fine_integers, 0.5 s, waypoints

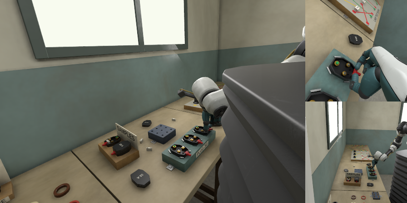R 119 -457 54, 5 -1 -100, -47 -88 -2, 4, tips 17 33 106, 19 59 109, 6 45 65, -10 42 57, -21 41 52. Base. Camera 186 134 375, 26 -92 -30, -97 -24 -9
11868,-45684,5411,-30418,7615,-831,402,1747,3297,10638,1872,5922,10930,640,4475,6455,-983,4225,5694,-2143,4105,5186,0,0,0

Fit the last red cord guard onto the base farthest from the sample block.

11936,-45607,5610,-30141,7966,-2281,0,1774,3651,10371,1945,5384,10670,642,4474,6464,-997,4277,5664,-2103,4100,5189,2,2,1
